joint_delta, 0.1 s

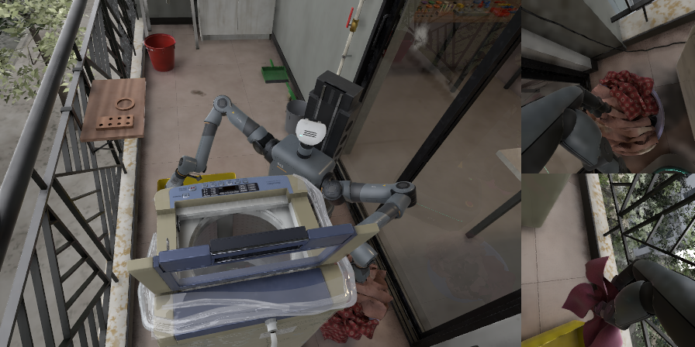R joints -8 114 -20 122 60 -41 43, 477 -477 382, -16 -30 -94, 98 2 -17, 0, tips 27 41 123, 25 60 126, 6 50 117, -13 46 114. L joints 61 132 -53 125 119 -100 94, 326 450 578, -28 -51 -81, -2 -84 54, 90, tips 17 8 123, 28 -97 126, 6 -101 125, -17 -101 121. Torso joints 100. Base. Camera 999 416 1770, -52 -36 -77, -65 76 9

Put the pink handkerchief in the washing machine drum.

R536596495516607513445501t499508497i499494498m500494496r500500500 L500500501500501499500501t500500500i501496498m500500500r500500500 B500500500
